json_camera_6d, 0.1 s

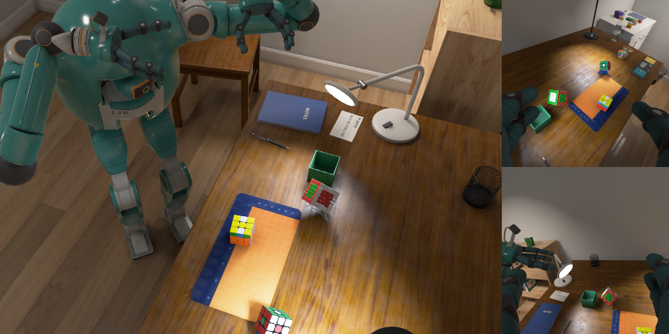R -195 -257 1049, 99 7 8, -1 84 -55, 126, tips 0 -75 146, 12 74 147, -12 74 147. L 39 -302 1200, 23 96 -14, -93 18 -32, 103, tips 0 61 146, 12 -60 147, -12 -60 147. Camera 1136, 1 -64 -76
{"right": {"position": [-0.195, -0.257, 1.049], "rotation": [0.101, -0.545, -0.832, -0.012, 0.836, -0.548], "gripper": 0.126, "thumb": [0.000, -0.075, 0.146], "index": [0.012, 0.074, 0.147], "middle": [-0.012, 0.074, 0.147]}, "left": {"position": [0.039, -0.302, 1.200], "rotation": [0.284, -0.205, -0.937, -0.930, 0.180, -0.321], "gripper": 0.103, "thumb": [0.000, 0.061, 0.146], "index": [0.012, -0.060, 0.147], "middle": [-0.012, -0.060, 0.147]}}

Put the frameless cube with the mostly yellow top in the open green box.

{"right": {"position": [-0.195, -0.257, 1.049], "rotation": [0.101, -0.545, -0.833, -0.012, 0.836, -0.548], "gripper": 0.126, "thumb": [0.000, -0.075, 0.146], "index": [0.012, 0.074, 0.147], "middle": [-0.012, 0.074, 0.147]}, "left": {"position": [0.063, -0.263, 1.189], "rotation": [0.300, -0.204, -0.932, -0.917, 0.207, -0.340], "gripper": 0.099, "thumb": [0.000, 0.059, 0.146], "index": [0.012, -0.060, 0.146], "middle": [-0.012, -0.060, 0.146]}}
